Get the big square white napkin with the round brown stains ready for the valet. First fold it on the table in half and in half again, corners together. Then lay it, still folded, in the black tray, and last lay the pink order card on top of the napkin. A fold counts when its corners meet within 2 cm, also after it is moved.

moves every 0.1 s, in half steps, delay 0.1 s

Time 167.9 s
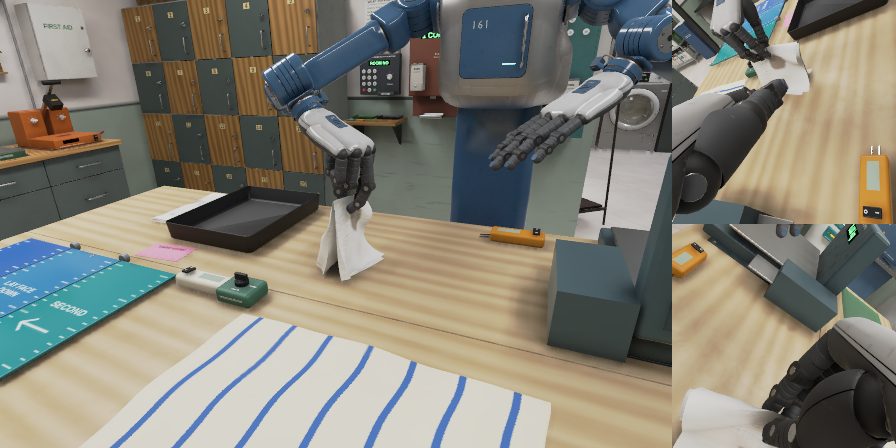C521 R506562455501600497584498445001t522552678i534574679m509575679r486561579l469559572e468513578 L614553459500600500599500514042t579352605i538296637m506282645r475295638l443326621e745531484

R534444510504486501500
R546454512504486501500
R556470516503490500500e505490477
R563484517
R565496518
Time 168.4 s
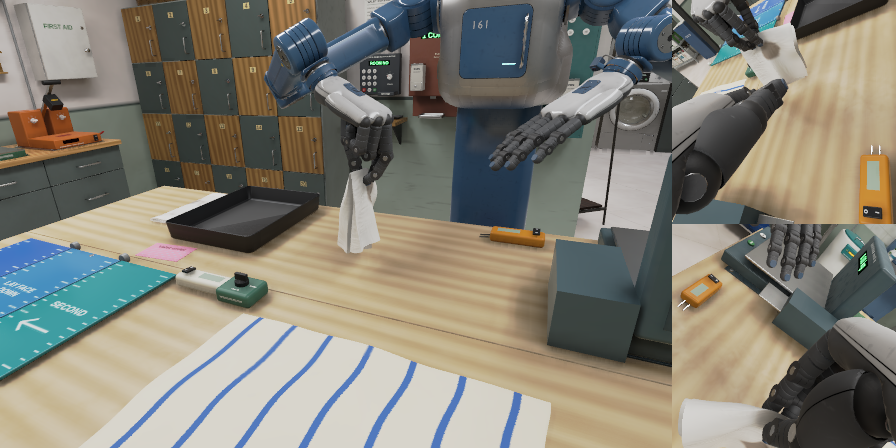C521 R516549457500600499589500455001t522552678i534574679m509575679r486561579l469559572e467509573 L614553459500600500599500514042t579352605i538296637m506282645r475295638l443326621e745531484

R566502519
R566504519501500499500
R566504519
R565502518
R565502518
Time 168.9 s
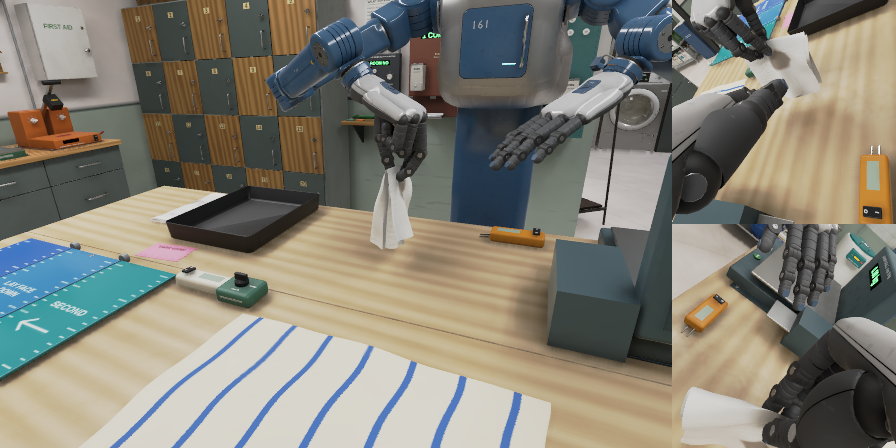C521 R533550461500600500589500455001t522552678i534574679m509575679r486561579l469559572e469512572 L614553459500600500599500514042t579352605i538296637m506282645r475295638l443326621e745531484

R562502518
R553504516
R536502511
R516500506
hold
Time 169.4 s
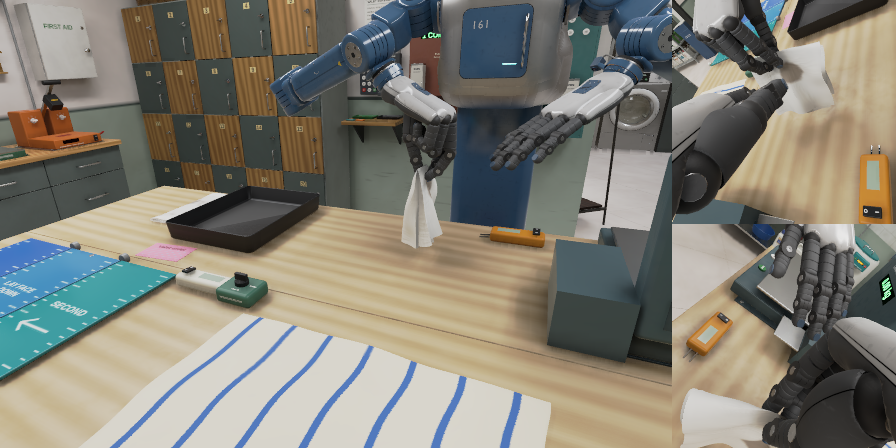C521 R548551464500600500589500455001t522552678i534574679m509575679r486561579l469559572e472515570 L614553459500600500599500514042t579352605i538296637m506282645r475295638l443326621e745531484

hold
hold
hold
hold
hold
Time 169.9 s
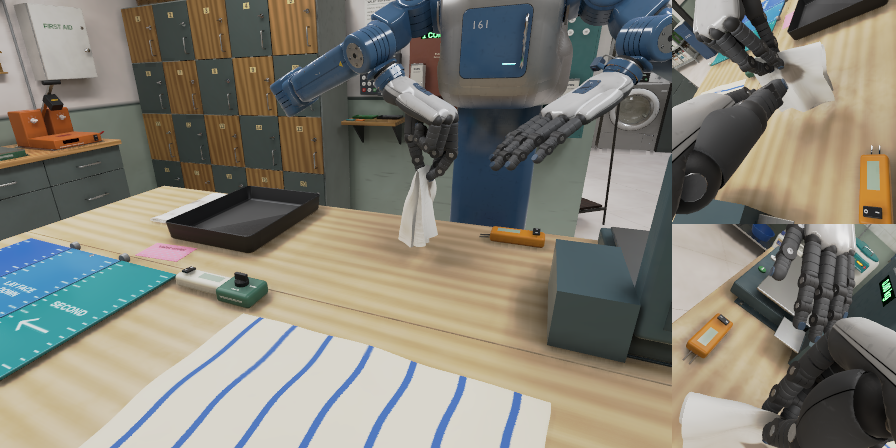C521 R548551465500600500589500455001t522552678i534574679m509575679r486561579l469559572e472515570 L614553459500600500599500514042t579352605i538296637m506282645r475295638l443326621e745531484

hold
hold
hold
hold
hold
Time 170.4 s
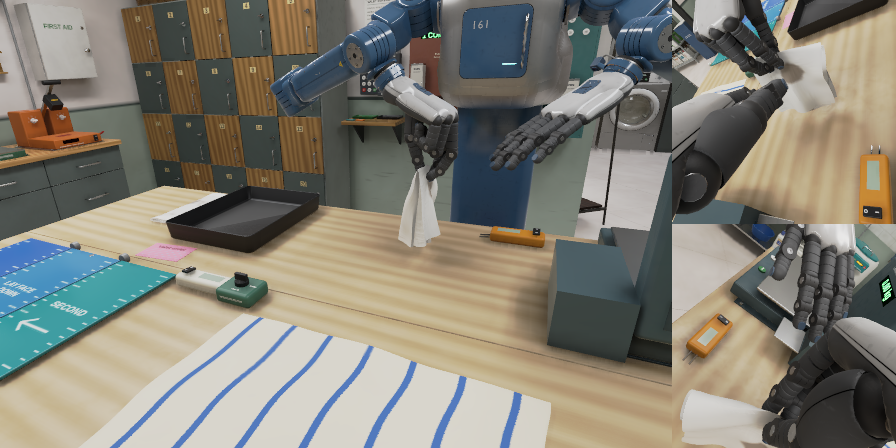C521 R548551464500600500589500455001t522552678i534574679m509575679r486561579l469559572e472515570 L614553459500600500599500514042t579352605i538296637m506282645r475295638l443326621e745531484

hold
hold
hold
hold
hold
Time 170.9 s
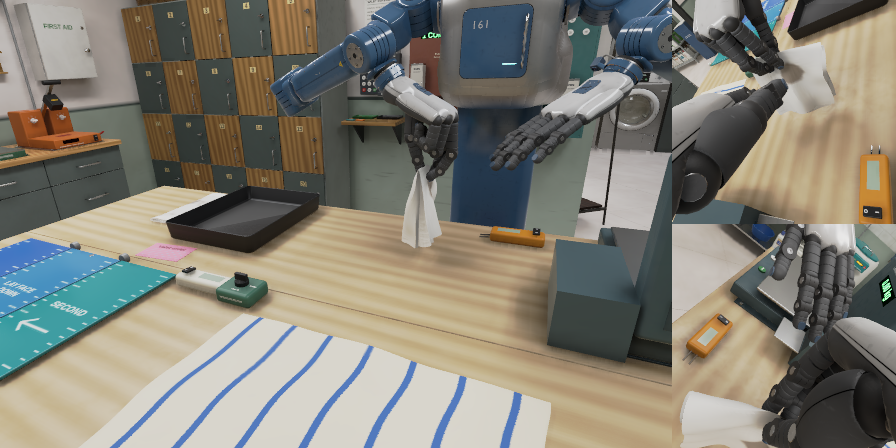C521 R548551464500600500589500455001t522552678i534574679m509575679r486561579l469559572e472515570 L614553459500600500599500514042t579352605i538296637m506282645r475295638l443326621e745531484

hold
hold
hold
hold
hold
